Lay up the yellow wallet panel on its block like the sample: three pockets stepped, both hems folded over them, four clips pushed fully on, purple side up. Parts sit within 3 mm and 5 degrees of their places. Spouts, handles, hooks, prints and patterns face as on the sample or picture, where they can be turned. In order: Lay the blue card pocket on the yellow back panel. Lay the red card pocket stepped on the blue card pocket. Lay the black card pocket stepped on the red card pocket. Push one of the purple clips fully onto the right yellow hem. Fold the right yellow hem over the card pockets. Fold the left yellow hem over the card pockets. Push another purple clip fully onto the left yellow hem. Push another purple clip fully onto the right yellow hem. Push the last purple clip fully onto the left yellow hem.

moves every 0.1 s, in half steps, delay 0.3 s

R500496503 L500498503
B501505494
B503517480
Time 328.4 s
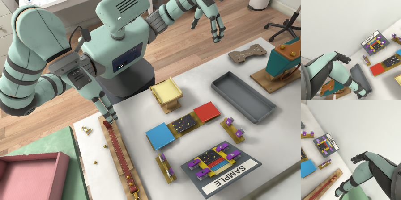C556 R460588308500600500565500424081t513490603i518589604m503590605e391595321 L534591375500600500435500576081t513510603i518411604m503410605e551583451

B507532463
L508498509 B510544450
B511549444
B510548446
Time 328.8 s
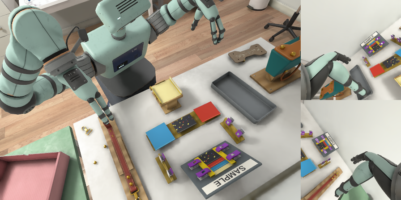C556 R457588308500600500562500421081t513490603i518589604m503590605e390595324 L534591372501600500438500579081t513510603i518411604m503410605e554583449

B508539455
B505526470
B502510488
hold
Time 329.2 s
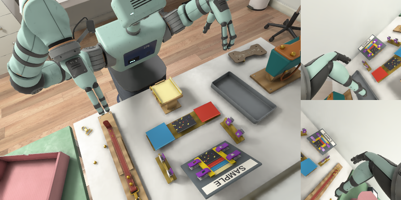C556 R455588315499600500548500412081t513490603i518589604m503590605e389595340 L542592366499600500452500588081t513510603i518411604m503410605e571583438

hold
R497498503
hold
hold
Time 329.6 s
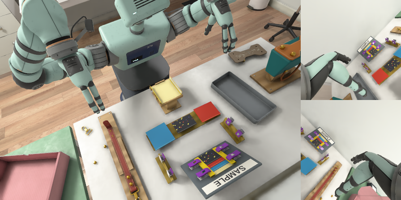C556 R452588316500600500545500411081t513490603i518589604m503590605e389595346 L541591364500600500455500589081t513510603i518411604m503410605e575582433

hold
hold
hold
R497488506e499490504 L499490504e497492503
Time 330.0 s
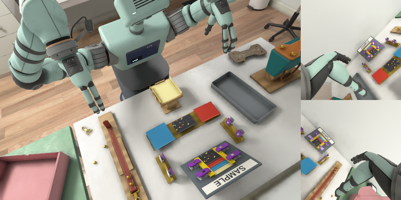C556 R453588316500600500545500411081t513490603i518589604m503590605e389595346 L541591364500600500455500589081t513510603i518411604m503410605e575583433

R497472508499500499500e491468517 L497472508499500499500e491468517
R497454511e487446524 L496452513e486446525
R496442513497500500500e493436524 L496442513497500500500e484438524
R499440507e500438520 L497442506e484440515
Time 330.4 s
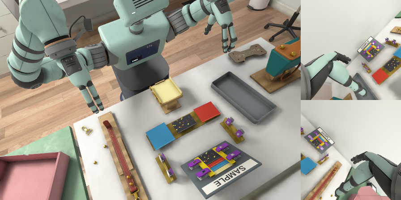C556 R452586316500600500545500411081t513490603i518589604m503590605e388591348 L541589364500600500455500589081t513510603i518411604m503410605e574579435

R501452499e500446514 L501454499e487448510
R503462494e499452513 L504462496e491452508
R504464496e499452513 L504464496e491454508
R503470497501500499500e499456510 L503470497501500501500e493458504
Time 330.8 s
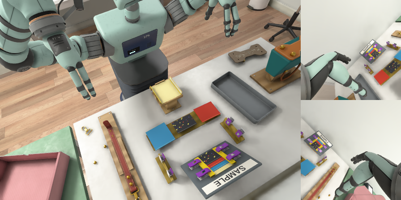C556 R452574318500600499545499411081t513490603i518589604m503590605e386580352 L540577366501600499455501589081t513510603i518411604m503410605e571568440

R501484499e497468506 L501484499e499468501
R501498499501500501500 L501498499
L501502499500500500500
R501498499500500500500
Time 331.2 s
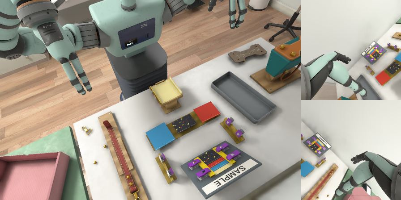C556 R452568317500600500545500411081t513490603i518589604m503590605e385569355 L541571365500600500455500589081t513510603i518411604m503410605e569558442

R501494501 L501494501
hold
R500496508t500505501i500495501m500495500 L499498507500500500500t500495501i500505501m500505500
R506508506501500501500t500510501i500490501m500489500 L500510503501500501500t500490501i500510501m500511500
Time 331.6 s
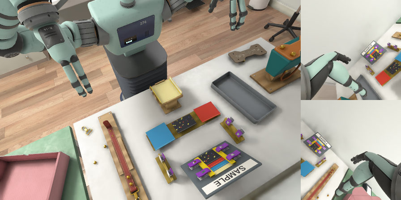C556 R453569316500600501545501411081t513490603i518589604m503590605e385568355 L541572363500600500455500589081t513510603i518411604m503410605e569556442

R513526501504500501500t500511501i500488501m500488500 L503530494504500501500t500489501i500512501m500512500
R523546497506500503500t500513500i500488500m500488500 L506550486508500503500t500487500i500512500m500512500
R530564496508500506500t500512500i500489500m500488500 L506568483510502504500t500488500i500511500m500512500
R537576497511498506500t500511500i500489500m500488500 L507582482511502506500t500489500i500511500m500512500
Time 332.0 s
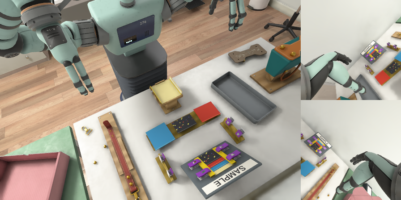C556 R454572316499600502545502411070t513498605i518580606m503581605e385569355 L541575363499600502455498589069t513502605i518420606m503419605e570557442

R540582500511498506500t500513500i500489500m500488500 L510588482513500507500t500487500i500511500m500512500
R540584500511500506500t500512500i500489500m500488500 L510592482513500507500t500488500i500512500m500512500
R540586500511500506500t500504500i500498500m500499500 L507592482513502507500t500496500i500502500m500501500
R538586499511498506500t501516496i500489497m500494498 L509592480513502507500t501484497i500511498m500506499
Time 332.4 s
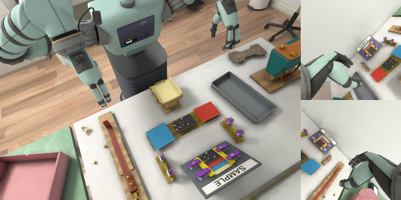C556 R461586315495600508545510411046t513510605i518568606m503568605e387572352 L543591359496599510456489589046t513490605i518432606m504432605e573562439

R538584499511498506500t500501500i500497500m500497500 L509592480513500507500t500499500i500503500m500503500
R538586499511500506500t500507499i500494499m500496499 L509588480511500506500t500493498i500507498m500504499
R538584499513500504500t502517494i499487496m500492498 L507584482511500506500t502482494i499514496m500509498
R537580497511498503500t500501500i500499500m500499500 L506580483511502506500t500502500i500498500m500501500
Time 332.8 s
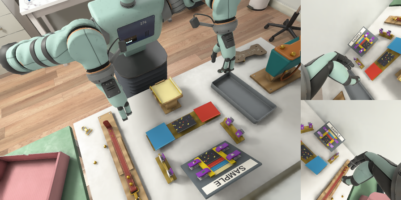C556 R469606315490598517545520413025t513522604i518558605m503561605e392578347 L545612355491597520458478588025t513478604i518442605m504439605e576571433

R535578499510498504500t500494501i500504501m500501501 L506576483510502504500t499506502m500499501
R534574500508500506500 L507576484510500504500
R531572500508500506500t499493502 L507578484511500506500
R533570499510500504500 L507582482511500506500
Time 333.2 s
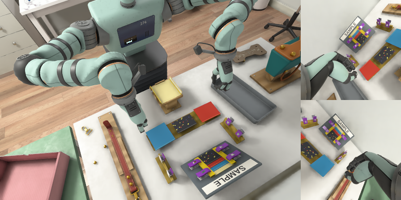C556 R478625314486596526545530416010t514531602i517551603m503555604e400585342 L546631351487595529460468586011t514470602i517449604m504445604e577580426

R533572499510500504500 L507582482510500507500
R533576499510500504500 L506578483508502506500
R534576500510498504500 L506568486508502503500
R533572499507498504500 L504554490507500501500
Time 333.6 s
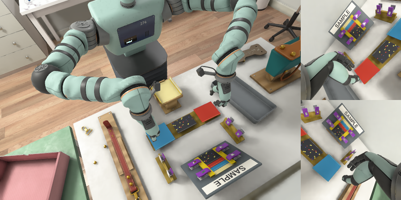C556 R486644314481592534543539419025t513521605i517558605m503558605e412595338 L548652346482590539462457582025t512479605i518442605m504442605e575593417

R528562500507500504500 L503540492506500503500
R524550502506500503500 L501528496503500503500
R517538500504500501500 L500516500
R510526501503500500500
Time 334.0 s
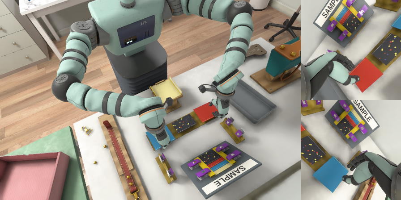C556 R493659313478589540542546422025t513521605i517558605m503558605e420603337 L549664343480587544463451579025t512480605i518442605m504442605e573600413

R506514503 L499496501500500500500
R501504501500500500500 L499496501
hold
hold
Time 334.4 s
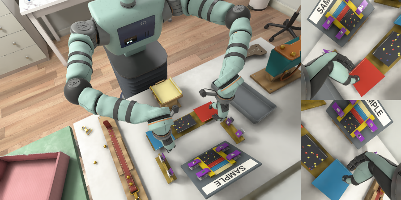C556 R496667313476587544542550424025t513521605i517558605m503558605e426609338 L549668342479587545464450579025t512480605i518442605m504442605e572604412

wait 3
R499492504 L499494504
L499492504
R499494504
hold
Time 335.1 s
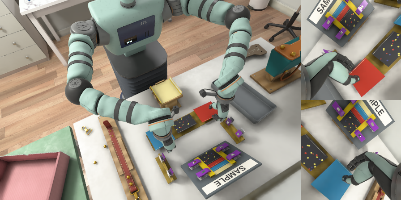C556 R496668313476587544542550424025t513521605i517558605m503558605e427610338 L549668342479587545464450579025t512480605i518442605m504442605e572604412

R499496501
hold
R499504501
R499514499
R499522496
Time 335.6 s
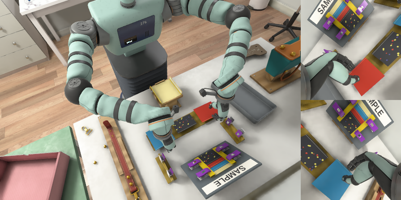C556 R496667313476587544542550424025t513521605i518558605m503558605e427609338 L549667343479587545464450579025t512480605i518442605m504442605e572603412

R500530494
R500532497
R500526503
R496514507
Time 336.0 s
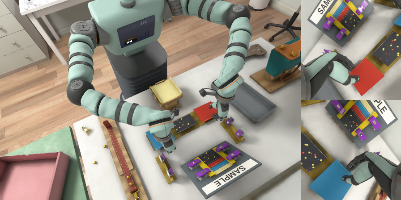C556 R497673312476587544542550424025t513521605i517558605m503558605e428613338 L549667343479587545464450579025t512480605i518442605m504442605e572603412

R491504511
R491498514500500500500
R493498516
hold
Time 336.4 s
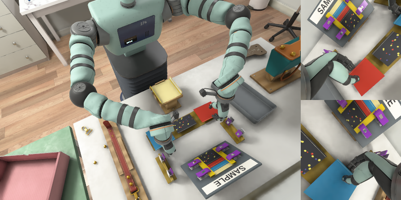C556 R496677312476587544542550424025t513521605i518558605m503558605e428615338 L549667343479587545464450579025t512480605i518442605m504442605e572603412

R497496503
hold
hold
R499494504t500502500m500499500
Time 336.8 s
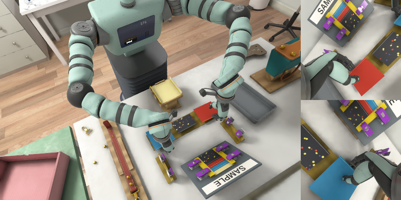C556 R495677314476587544542550424025t513521605i518558605m503558605e426615338 L549667343479587545464450579025t512480605i518442605m504442605e572603412

Rt500506500i500496500m500495500
R499494501
R499492501t500505500m500495500
Rt500505500i500496500m500495500
R500492503t500505500i500496500m500495500
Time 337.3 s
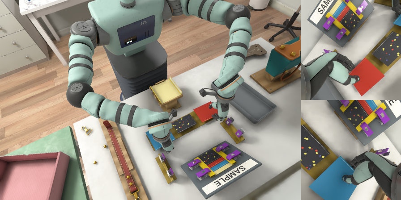C556 R495677315476587544542550424020t513524605i517556605m503556605e426614338 L549667343479587545464450579025t512480605i518442605m504442605e572603412

Rt500505500i500496500m500495500
R499494501t500505500i500496500m500495500
R497494503t500505500i500496500m500495500
R497492503t500506500i500496500m500495500
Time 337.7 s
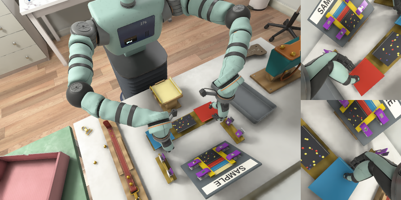C556 R495676314476587544542550424009t513529605i517551605m503550605e426614338 L549667343479587545464450579025t512480605i518442605m504442605e572603412

R497488503t500500499i500495500m500500499
R499482504i500495500m500500499
R499474504t500499499i500495500
R499464504t500509498i500498499m500497500
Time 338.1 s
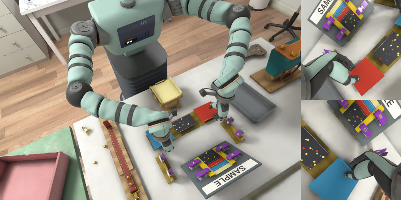C556 R495675315476587544542550424001t513533605i518547605m503546606e425613338 L549667343479587545464450579025t512480605i518442605m504442605e572603412

R497450508t501515496i500496497m500495499
R499442513t502519494i499494496m500494498
R501438521t502515494
R506436531t501513495i499491496
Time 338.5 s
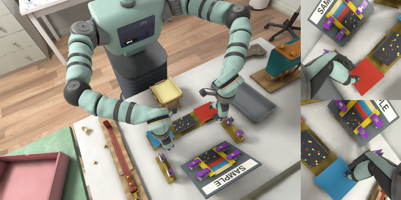C556 R495669315476587544542550424000t513533604i518544606m503545605e424609337 L549667343479587545464450579025t512480605i518442605m504442605e572603412

R511434540m501494497
R514434548
R517436557500502500500
R518440561
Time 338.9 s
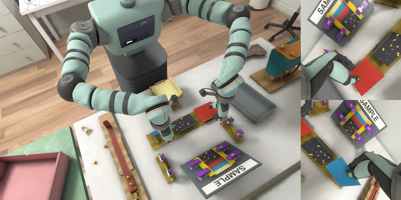C556 R496656320476587543542549424000t513537604i517546605m503545606e424601338 L549667343479587545464450579025t512480605i518442605m504442605e572603412

R514454559501502501500
R508468559
R504478561
R501484561500502500500
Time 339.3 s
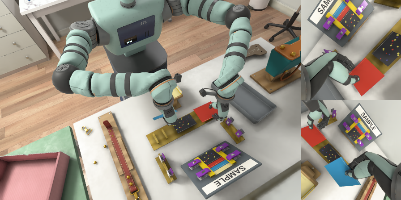C556 R500643332477587543541549423000t513536604i517546605m504545605e425592340 L549667343479587545464450579025t512480605i518442605m504442605e572603412

R498490564
R498494566
R497498571
R495500572501502499500
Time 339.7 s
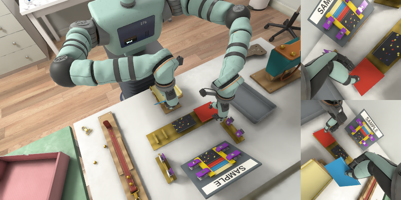C556 R501639344477587544540549423000t513536604i517546605m504545605e426588341 L549667343479587545464450579025t512480605i518442605m504442605e572603412

R495500566
R496500558
R497500548
R497498540
